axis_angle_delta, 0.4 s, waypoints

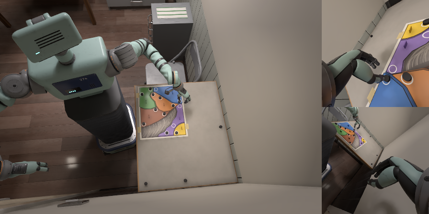R 401 -198 359, 0 1 -100, 27 96 1, 15, tips 13 25 105, 18 53 105, 3 54 105. L 175 531 45, 8 -4 -100, -65 -76 -2, 29, tips 13 -18 105, 20 -59 105, 5 -60 105. Base. Camera 572 207 1137, -33 15 -93, 30 95 4

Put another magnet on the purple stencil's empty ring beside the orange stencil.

right position: 0.1 0.1 0.0; rotation: -0.99 0.13 -0.06 0.1; gripper: 1.5; thumb: 0.0 0.1 0.0; middle: 0.0 0.0 0.0
left position: 11.6 9.3 1.2; rotation: 0.20 0.14 -0.97 22.0; gripper: 2.8; thumb: 0.0 -0.1 0.0; index: 0.0 0.0 0.0; middle: 0.0 0.0 0.0
